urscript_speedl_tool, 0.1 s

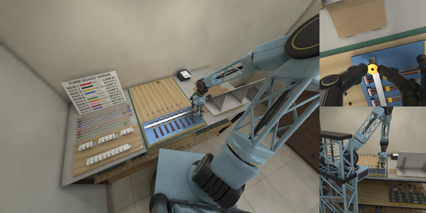R 299 757 541, 0 100 1, 10 1 -100, 19, tips 0 -22 176, 30 100 175, 0 20 178, -30 95 176. Base. Head 7 54. Camera 828, 0 81 59, 100 0 0

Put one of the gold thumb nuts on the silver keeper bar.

speedl(in_tool([0.004, 0.002, 0.008, 0.00, 0.00, 0.00]), a=5)
rq_move(249)
set_thumb([0.000, 0.000, 0.000])
set_index([0.000, 0.000, 0.000])
set_middle([0.000, 0.000, 0.000])
set_ring([0.000, 0.000, 0.000])
set_base([0.000, 0.000, 0.00])
set_head([0.00, 0.00])
